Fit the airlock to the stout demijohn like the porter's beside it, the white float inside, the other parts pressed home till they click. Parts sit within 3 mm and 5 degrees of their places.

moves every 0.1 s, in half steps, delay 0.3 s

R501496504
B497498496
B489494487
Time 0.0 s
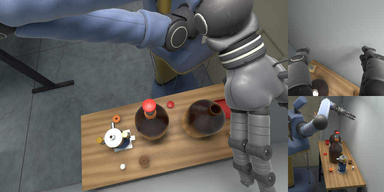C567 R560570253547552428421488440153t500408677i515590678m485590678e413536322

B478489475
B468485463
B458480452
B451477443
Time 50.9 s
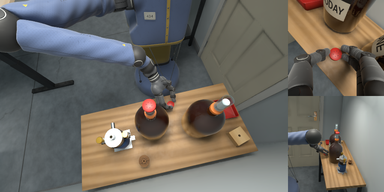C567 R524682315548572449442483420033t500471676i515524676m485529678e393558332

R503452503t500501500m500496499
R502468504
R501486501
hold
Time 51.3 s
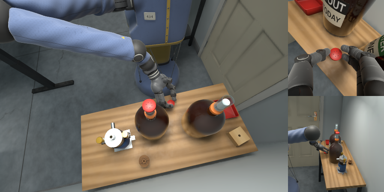C567 R524674314547572449442482421033t500471676i515524677m485529678e394551335

R501498501
hold
R501496501
R503488503
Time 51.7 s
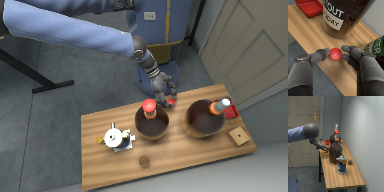C567 R524672314547572449442482421034t500470676i515525677m485529678e394548337

R504476501
R510454498500502500500
R515434495e509446531
R524416492500504500500
R528406491
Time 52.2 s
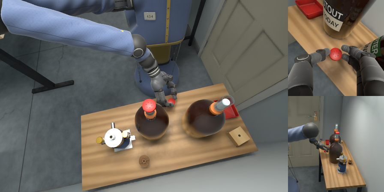C567 R524669314547572449442482421034t500470676i515525677m485529678e394546338

R532400486500504500500e514432544
R532400484499504501500e518432545
R534400485499504501500e518440545
R532400484500506500500e515448542
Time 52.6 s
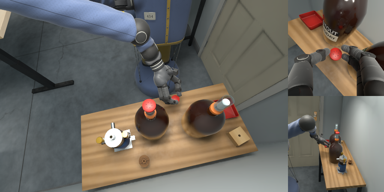C567 R528653312546572448440482422034t500470676i515525677m485529678e397532345

R535398484500508500500e518450539
R535400481500508500500e522452538
R533402482500508500500e522456538
R533398482499508501500e525456538
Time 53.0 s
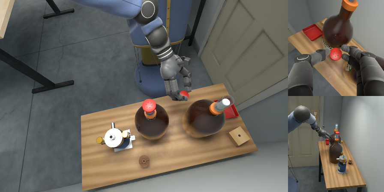C567 R535632308544572446438482424034t500470676i515525677m485529678e402517355

R532400486499512501500e531456537
R534400491499514499500e535456539
R531406496499514499500e536456540
R524414501500514500500
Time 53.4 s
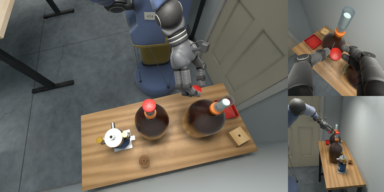C567 R541610304541572444433481428034t500470676i515525677m485529678e408506364

R517434505499512501500
R510454504499508501500
R506474503
R503490503500502500500
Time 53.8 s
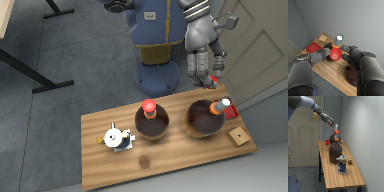C567 R547590302535572440426482435034t500470676i515525677m485529678e415497373

hold
hold
R503498503
hold
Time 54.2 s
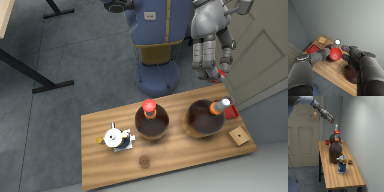C567 R548584303532572439424482438034t500470676i515525677m485529678e418494376

R503498500
R507500493
R512502481
R523506461
R531510444e532514467
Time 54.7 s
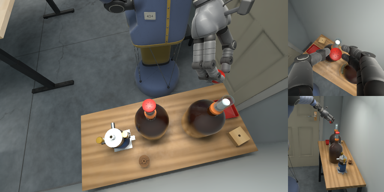C567 R548584302532572439423481438034t500470676i515525677m485529678e418494376

R532512440e535516467
R530512448t500503499e529516467
R518514470t500504499i500499500
R508518488t500505499m500495499
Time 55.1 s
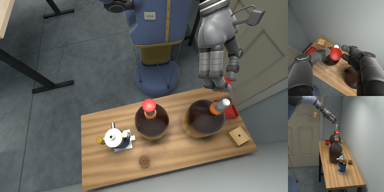C567 R551585296532572439424482438034t500470676i515525677m485529678e423496371

R503520500t500504499
R503518503t500502500i500501501m500496500
R503510503
R501502501i500501500
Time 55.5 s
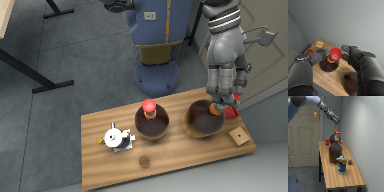C567 R556590286532572439424482438034t500471676i515525677m485529678e428498366

Rm500497500
Rm500497499
Rt500501499m500498499
Rt500501500m500499500
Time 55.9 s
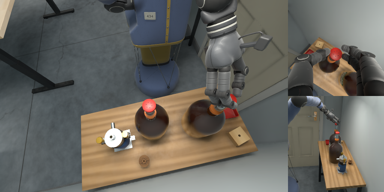C567 R556592286532572439423481438034t500471676i515526678m485529679e428499365

R503496503t500499500i500501500m500501500
R503488503t500498500i500502500m500502500
R504480504t500496500i500504500m500503500
R513472510t500496500i500505500m500504500
R523470516i500505500m500502499
R535480522
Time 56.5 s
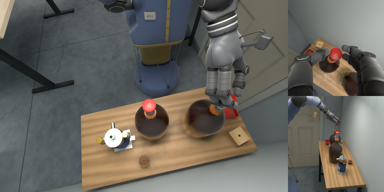C567 R556592286532572439424482438036t500470676i515526677m485531679e428499365

R536494523
R526506516
R510512507e508502497
R503520503
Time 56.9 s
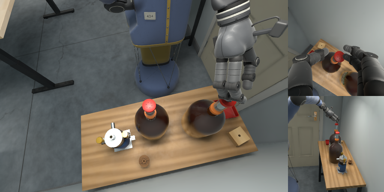C567 R561587289532572439424481438044t500466676i515532677m485533678e431497367

R503526503
R506530506
R507540504m500499501
R506544503m500496501
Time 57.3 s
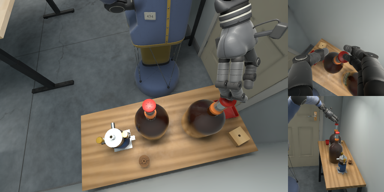C567 R563590290532572438423481438045t500466676i515532677m485534677e434497367

R501546501m500494502
Ri500501501m500491503
Rm500489503
Rm500488503
